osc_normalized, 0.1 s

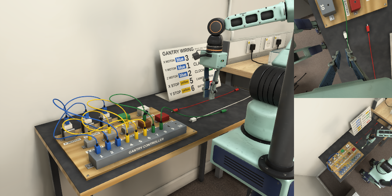R 373 -127 126, 0 5 -100, 100 -2 -1, 21. Base. Camera -309 676 514, 76 -53 -37, -58 -82 -1

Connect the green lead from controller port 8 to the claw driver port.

[0.005, -0.122, -0.012, -0.084, 0.000, 0.001, 0.70, 0.000, 0.000, 0.000]
